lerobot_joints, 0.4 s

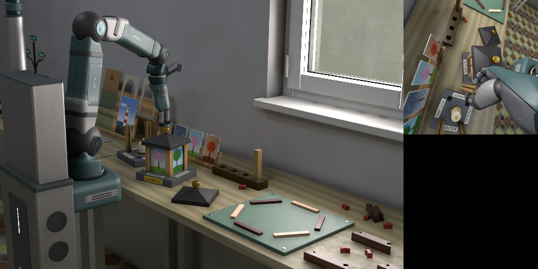R joints -19 2 113 65 135, 452 151 187, 27 54 -80, -35 -72 -60, 11, tips 16 48 119, 23 73 97, 5 75 103. Torso joints 496. Base. Camera -761 -1630 710, 60 76 -26, 79 -62 1
{"j1.pos": -19.3, "j2.pos": 1.7, "j3.pos": 113.3, "j4.pos": 64.9, "j5.pos": 135.3, "grip.pos": 12, "thumb_x.pos": 16.4, "thumb_y.pos": 47.5, "thumb_z.pos": 119.5, "index_x.pos": 23.3, "index_y.pos": 72.6, "index_z.pos": 96.7, "middle_x.pos": 4.7, "middle_y.pos": 75.4, "middle_z.pos": 103.4, "t1.pos": 495.5, "forward.pos": 0.0, "left.pos": 0.0, "turn_left.pos": 0.0}

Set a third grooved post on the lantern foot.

{"j1.pos": -30.4, "j2.pos": 1.4, "j3.pos": 117.1, "j4.pos": 61.2, "j5.pos": 123.7, "grip.pos": 0, "thumb_x.pos": 17.6, "thumb_y.pos": 54.8, "thumb_z.pos": 116.0, "index_x.pos": 23.2, "index_y.pos": 72.0, "index_z.pos": 96.7, "middle_x.pos": 4.7, "middle_y.pos": 74.1, "middle_z.pos": 103.1, "t1.pos": 495.5, "forward.pos": 0.0, "left.pos": 0.0, "turn_left.pos": 0.0}
